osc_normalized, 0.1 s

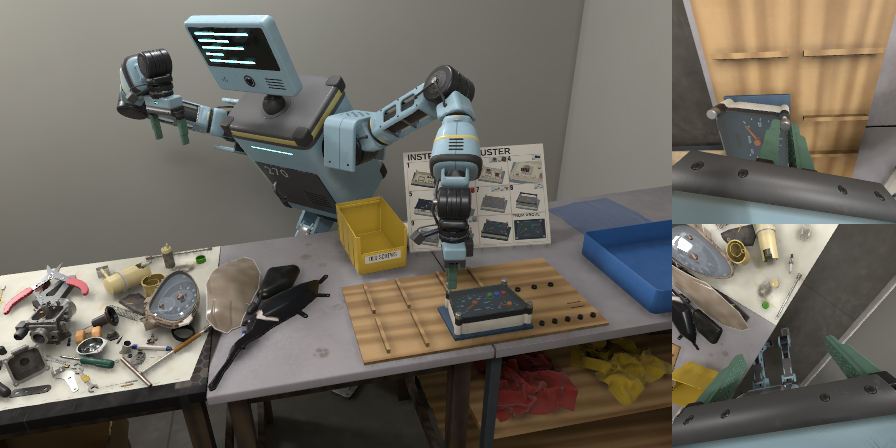R 393 -179 376, 0 0 -100, 0 -100 0, 110. L 285 650 95, -1 1 -100, -87 -50 0, 13. Base. Camera 1243 1065 792, -70 -55 -46, -59 81 -7

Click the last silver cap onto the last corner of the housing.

[0.000, 0.000, 0.000, 0.000, 0.000, 0.000, -1.00, 0.000, -0.001, -0.016, 0.009, -0.005, 0.000, 1.00, 0.000, 0.000, 0.000]
